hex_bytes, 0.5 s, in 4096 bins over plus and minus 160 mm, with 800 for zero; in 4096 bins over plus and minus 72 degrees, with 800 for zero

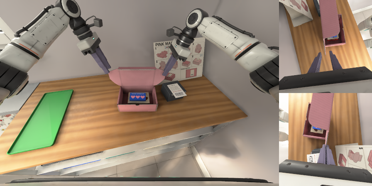R 148 327 450, -29 96 0, -1 0 100, 2. L -179 294 445, 30 95 0, 4 -2 -100, 35. Base. Head 0 48. Camera 1356, 0 74 67, 100 0 0

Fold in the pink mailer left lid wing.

800800800800800800FFF7F480597780A7FA81CFFF800800800800800
